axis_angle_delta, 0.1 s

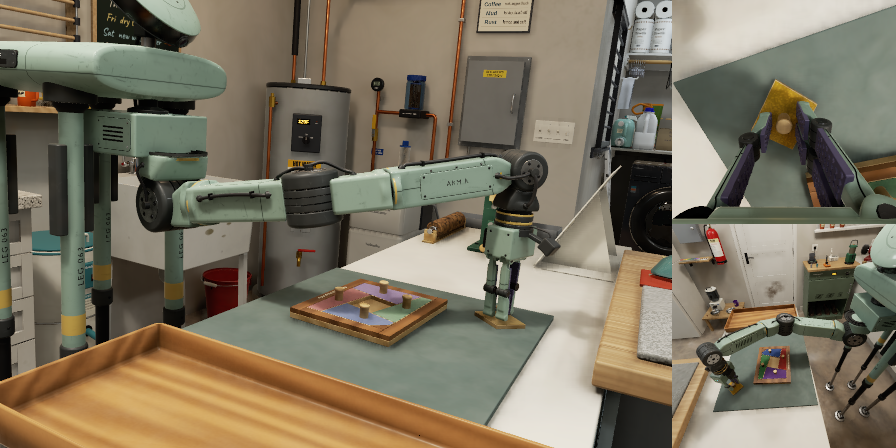R 867 153 41, 0 0 -100, -34 -94 0, 27. Base. Camera 1036 -868 360, -44 88 -19, 88 46 7

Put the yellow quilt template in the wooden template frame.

position: 0.0 0.0 0.0; gripper: 0.0
base: 0.0 0.0 0.0
